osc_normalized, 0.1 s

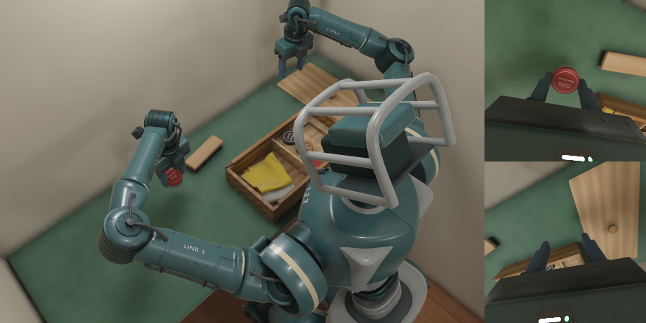R 499 -316 163, 1 1 -100, -18 -98 -1, 61. L 470 187 110, 1 2 -100, 9 -100 -2, 50. Base. Camera -132 481 1013, 45 -41 -80, -69 -72 -2

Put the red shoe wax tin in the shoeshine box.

[0.000, 0.000, 0.000, 0.000, 0.000, 0.000, -0.11, -0.068, -0.124, 0.019, 0.000, 0.000, 0.000, 0.27, 0.000, 0.000, 0.000]
